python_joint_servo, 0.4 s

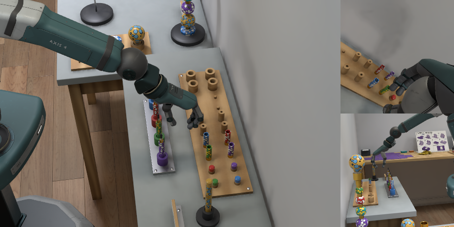R joints -11 8 110 25 0, 578 114 134, 0 0 -100, 98 19 0, 27, tips 15 26 124, 24 67 125, 6 68 125. Torso joints 491. Base. Camera 835 -831 1210, -20 65 -73, 96 27 -2
arm.servo_j([-0.188, 0.143, 1.915, 0.438, -0.004])
arm.gripper.move(0.027)
arm.move_thumb(0.015, 0.026, 0.124)
arm.move_index(0.024, 0.067, 0.125)
arm.move_middle(0.006, 0.068, 0.125)
torso.move(0.491)
base.move(0.000, 0.000, 0.000)

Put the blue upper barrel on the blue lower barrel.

arm.servo_j([-0.215, 0.232, 1.852, 0.411, 0.000])
arm.gripper.move(0.020)
arm.move_thumb(0.016, 0.030, 0.124)
arm.move_index(0.024, 0.063, 0.125)
arm.move_middle(0.006, 0.064, 0.125)
